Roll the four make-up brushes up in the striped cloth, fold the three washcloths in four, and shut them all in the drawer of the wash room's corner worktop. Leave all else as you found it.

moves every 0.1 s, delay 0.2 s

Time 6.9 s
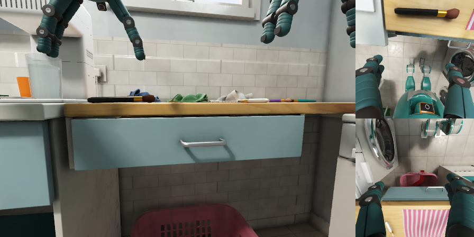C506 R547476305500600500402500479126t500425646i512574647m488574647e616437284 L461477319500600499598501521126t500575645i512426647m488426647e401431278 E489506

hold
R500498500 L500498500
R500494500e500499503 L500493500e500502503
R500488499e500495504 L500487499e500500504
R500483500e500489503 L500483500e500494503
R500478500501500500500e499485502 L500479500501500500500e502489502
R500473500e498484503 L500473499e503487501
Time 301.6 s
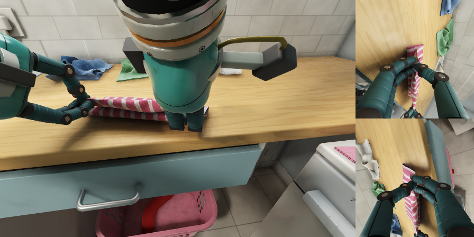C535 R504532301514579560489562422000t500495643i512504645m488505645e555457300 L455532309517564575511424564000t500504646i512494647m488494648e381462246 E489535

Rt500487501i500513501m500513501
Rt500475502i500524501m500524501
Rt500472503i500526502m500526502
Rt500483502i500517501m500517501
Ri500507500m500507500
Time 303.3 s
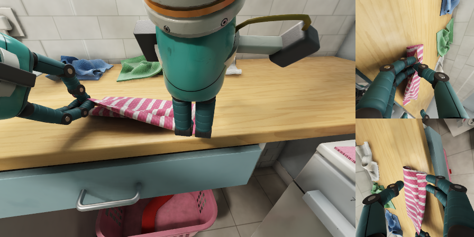C535 R507529300513581557489558419045t500468645i512530646m488531646e560454300 L455532309517564575511424564000t500504646i512494647m488494648e381462246 E489535

R521493502488501504500
R523493502487501504500
R520494502488501503500
R515495502491501502500
R509497501495501502500
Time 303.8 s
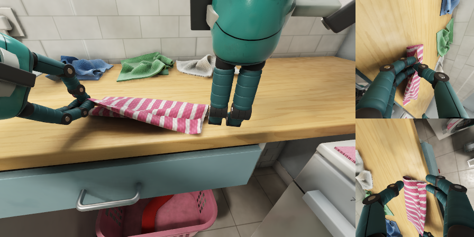C535 R517526300509591539484540410045t500468645i512530646m488531646e580451297 L455532309517564575511424564000t500504646i512494647m488494648e381462246 E489535

R505499500497501501500
hold
hold
R500500501t500499500i500501500m500501500
Rt500492500i500508500m500507500 Lt500479487i500515492m500516491
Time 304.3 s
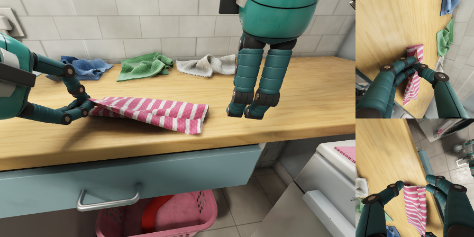C535 R521525300507595530482531407045t500468645i512530646m488531646e589450294 L455532309517564575511424564000t500504646i512494647m488494648e381462246 E489535

R500500501 Lt500505498i500492499m500493499
R499500502499500500500i500506500 L500500499t500528501i500469501m500470500
R498500503498500500500t500498500 L500499499t500542500i500462500m500463500
R497500504498500501500 L499499499t500536500i500469500m500468500
R497499506497500501500 L499499499499500500500i500483498
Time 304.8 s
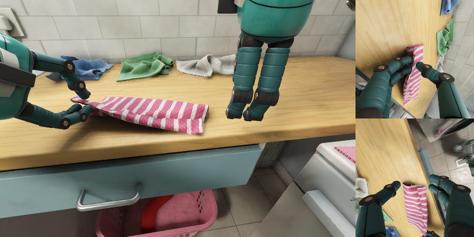C535 R521525301507595529482530406059t500461645i512538646m488537646e589450294 L455532309517564575511424564024t500519647i512478648m488478648e381462246 E489535

R497499507496500501500 L499499498t500507499m500493499
R496499507496500501500 L498498498499500501500
R496500507496500501500 L496498498497500501500i500499500
R495500507496500501500 L494497498495500501500
R495499508497500501500 L492496498494500501500
